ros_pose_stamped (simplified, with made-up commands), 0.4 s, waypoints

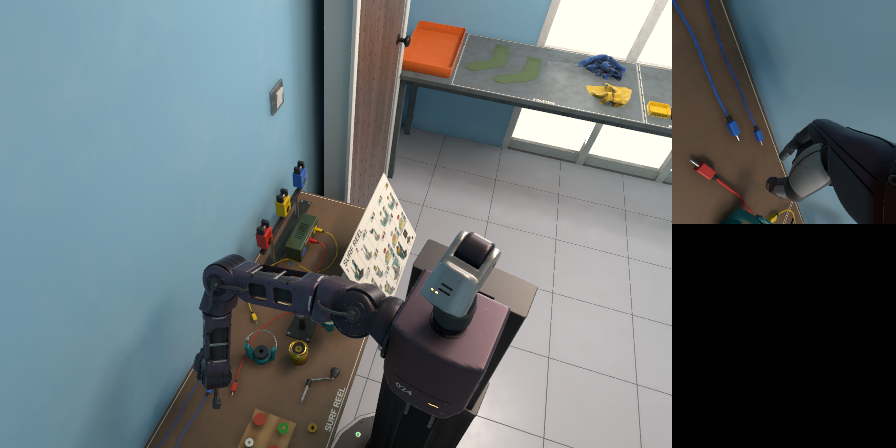R 171 -535 103, -57 0 -82, 23 -96 -16, 15, tips 13 20 105, 13 59 106, 5 37 62, -8 34 55, -18 33 50. Base. Camera 534 41 1373, -58 -33 -74, -51 86 2
pose: {position: {x: 0.1707, y: -0.5351, z: 0.1027}, orientation: {x: -0.945, y: -0.135, z: 0.296, w: 0.040}}
gripper: {position: 0.0146}
thumb: {thumb_x: 0.0127, thumb_y: 0.0205, thumb_z: 0.1046}
index: {index_x: 0.0128, index_y: 0.0586, index_z: 0.1056}
middle: {middle_x: 0.0052, middle_y: 0.0367, middle_z: 0.0619}
ring: {ring_x: -0.0081, ring_y: 0.0337, ring_z: 0.0553}
little: {little_x: -0.0181, little_y: 0.0326, little_z: 0.0500}
base: {forward: 0.0000, left: 0.0000, turn_left: 0.000}

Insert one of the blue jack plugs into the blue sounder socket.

pose: {position: {x: 0.1772, y: -0.5916, z: 0.0475}, orientation: {x: -0.948, y: -0.056, z: 0.301, w: -0.093}}
gripper: {position: 0.0152}
thumb: {thumb_x: 0.0127, thumb_y: 0.0206, thumb_z: 0.1046}
index: {index_x: 0.0125, index_y: 0.0587, index_z: 0.1056}
middle: {middle_x: 0.0048, middle_y: 0.0362, middle_z: 0.0619}
ring: {ring_x: -0.0082, ring_y: 0.0334, ring_z: 0.0545}
little: {little_x: -0.0172, little_y: 0.0331, little_z: 0.0501}
base: {forward: -0.0002, left: 0.0000, turn_left: 0.000}
